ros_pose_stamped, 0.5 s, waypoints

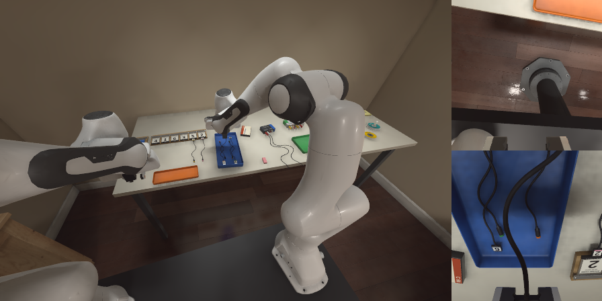R 694 -231 134, 27 -5 -96, 18 98 0, 17. L 395 203 204, 0 0 -100, 9 -100 0, 30. Camera -84 -23 720, 70 -20 -68, -28 -96 0
right_pose: {position: {x: 0.6936, y: -0.2306, z: 0.1344}, orientation: {x: 0.087, y: 0.987, z: -0.014, w: 0.136}}
right_gripper: {position: 0.0170}
left_pose: {position: {x: 0.3948, y: 0.2033, z: 0.2040}, orientation: {x: -0.999, y: -0.043, z: -0.001, w: 0.000}}
left_gripper: {position: 0.0301}

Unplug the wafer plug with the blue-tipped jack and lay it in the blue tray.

right_pose: {position: {x: 0.7624, y: -0.2351, z: 0.0570}, orientation: {x: 0.087, y: 0.986, z: -0.012, w: 0.140}}
right_gripper: {position: 0.0001}
left_pose: {position: {x: 0.3949, y: 0.2033, z: 0.2040}, orientation: {x: -0.999, y: -0.043, z: 0.000, w: 0.000}}
